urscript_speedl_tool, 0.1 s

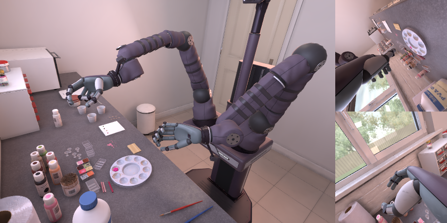R -281 284 572, -19 40 -89, -98 -10 17, 46, tips 15 12 140, 23 73 140, 6 72 141, -9 32 70, -22 32 63. L 0 409 492, -79 7 -61, 60 -12 -79, 0, tips 72 -109 89, 23 -80 119, 5 -84 127, -13 -77 120, -31 -68 103. Camera 594, 3 47 88, 100 -5 0

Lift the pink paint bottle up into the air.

speedl(in_tool([-0.050, -0.008, 0.215, -0.01, -0.39, 0.17]), a=5) # right
rq_move(153) # right
set_thumb([0.000, 0.000, 0.000]) # right
set_index([0.000, 0.000, 0.000]) # right
set_middle([0.000, 0.000, 0.000]) # right
set_ring([0.000, 0.000, 0.000]) # right
set_little([0.000, 0.000, 0.000]) # right
speedl(in_tool([0.000, 0.000, 0.000, 0.00, 0.00, 0.00]), a=5) # left
rq_move(255) # left
set_thumb([0.000, 0.000, 0.000]) # left
set_index([0.000, 0.000, 0.000]) # left
set_middle([0.000, 0.000, 0.000]) # left
set_ring([0.000, 0.000, 0.000]) # left
set_little([0.000, 0.000, 0.000]) # left
